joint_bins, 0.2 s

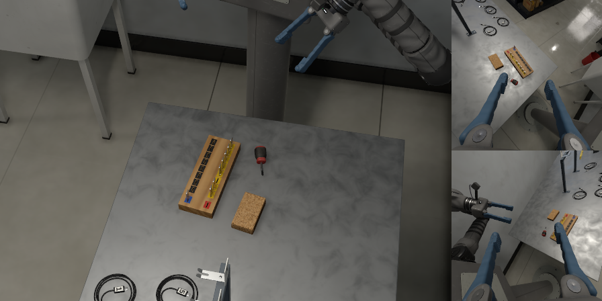R joints 77 41 -21 142 -117 105 26, 345 -60 472, 40 77 -50, 73 -60 -33, 124. L joints 61 57 -13 142 -122 120 -2, 381 192 379, 47 -49 -74, -63 -77 10, 87. Camera 1547 526 1607, -54 -24 -81, -39 92 -1

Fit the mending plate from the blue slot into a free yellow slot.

128 128 128 128 128 128 128 255 140 116 93 128 94 130 149 97
